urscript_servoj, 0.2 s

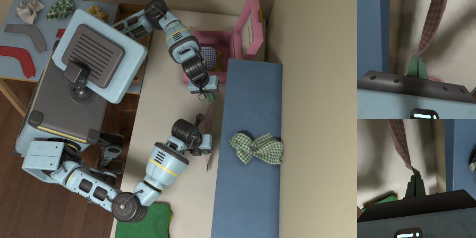R joints 131 28 -78 90 83 -93 -29, 599 -114 1064, 37 8 -93, 93 -1 37, 2. L joints 145 28 -97 91 94 -81 -29, 600 115 1068, 38 -6 -92, -92 1 -39, 2. Torso joints 366. Base. Camera 578 -639 2399, -7 43 -90, 99 13 -1
servoj([2.2847, 0.4880, -1.3580, 1.5789, 1.4400, -1.6275, -0.4997]) # right
rq_move(251) # right
servoj([2.5322, 0.4925, -1.6978, 1.5814, 1.6359, -1.4114, -0.5008]) # left
rq_move(251) # left
set_torso([0.366])
set_base([0.000, 0.000, 0.0000])

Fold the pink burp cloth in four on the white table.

servoj([2.2651, 0.5828, -1.3761, 1.8546, 1.4640, -1.6270, -0.3157]) # right
rq_move(255) # right
servoj([2.5487, 0.5833, -1.7197, 1.8542, 1.6301, -1.3943, -0.3296]) # left
rq_move(255) # left
